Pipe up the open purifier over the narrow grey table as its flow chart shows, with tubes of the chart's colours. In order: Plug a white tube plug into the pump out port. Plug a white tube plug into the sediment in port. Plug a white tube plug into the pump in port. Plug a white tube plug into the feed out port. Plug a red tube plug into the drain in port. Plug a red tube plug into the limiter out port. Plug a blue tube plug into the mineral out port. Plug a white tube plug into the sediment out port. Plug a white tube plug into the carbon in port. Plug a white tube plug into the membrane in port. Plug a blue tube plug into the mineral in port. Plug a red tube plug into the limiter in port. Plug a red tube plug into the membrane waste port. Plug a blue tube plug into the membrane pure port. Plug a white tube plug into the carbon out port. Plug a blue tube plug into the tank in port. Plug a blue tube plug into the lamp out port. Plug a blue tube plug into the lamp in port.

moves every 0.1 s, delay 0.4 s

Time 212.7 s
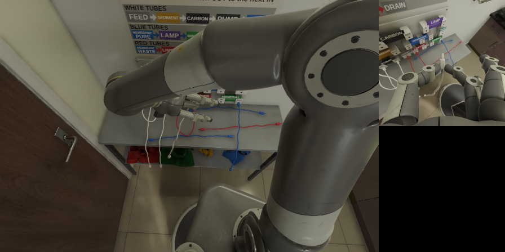C560 R493632353553569550576487437007t500485675i530595676m500515678r470595676e531529287 E522560

R483543527500489505500e500528534
R488542531499488505500e505529533
R493541535499488504500e510531532
R495539538499489503500
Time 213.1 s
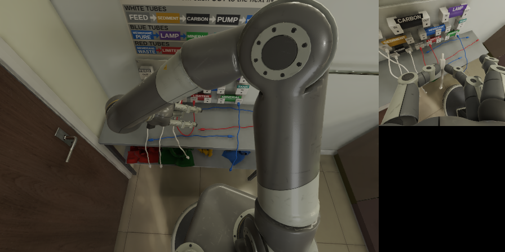C560 R481649357543570557585491447007t500485675i530595676m500515678r470595676e525540303 E522560

R498538541498489503500
R500537542498489503500
R501535543499490503500e521535525
R501533544499490503500
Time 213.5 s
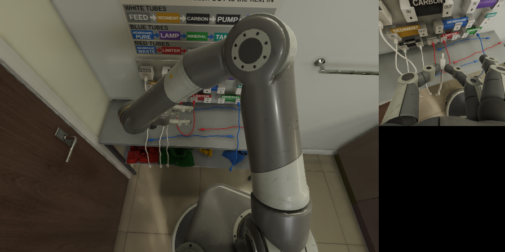C560 R473669369529573562592495462007t500485675i530595676m500515678r470595676e525553318 E522560

R501529548499492502500
R502524549499494502500
R502517542e509527512
R503510533e505521509
